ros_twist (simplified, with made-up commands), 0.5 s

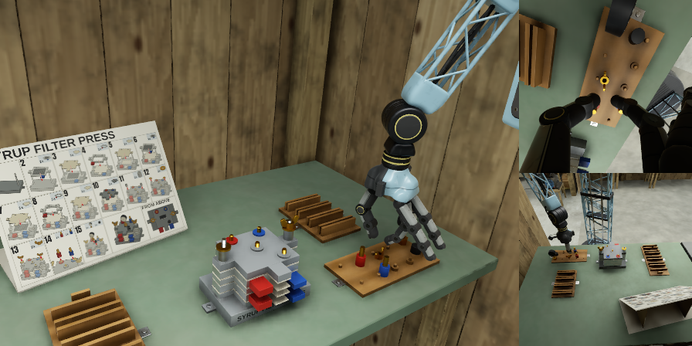R 630 81 940, 0 0 -100, -77 -64 0, 17, tips 0 -21 176, 30 125 157, 0 19 178, -30 125 157. Base. Camera -208 553 1481, 90 -18 -40, -17 -98 6

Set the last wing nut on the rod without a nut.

twist: {linear: {x: 0.002, y: 0.003, z: -0.027}, angular: {x: 0.00, y: 0.00, z: 0.00}}
gripper: {position: 0.017}
thumb: {thumb_x: 0.000, thumb_y: 0.000, thumb_z: 0.000}
index: {index_x: 0.000, index_y: 0.000, index_z: 0.000}
middle: {middle_x: 0.000, middle_y: 0.000, middle_z: 0.000}
ring: {ring_x: 0.000, ring_y: 0.000, ring_z: 0.000}
cmd_vel: {linear: {x: 0.000, y: 0.000}, angular: {z: 0.000}}
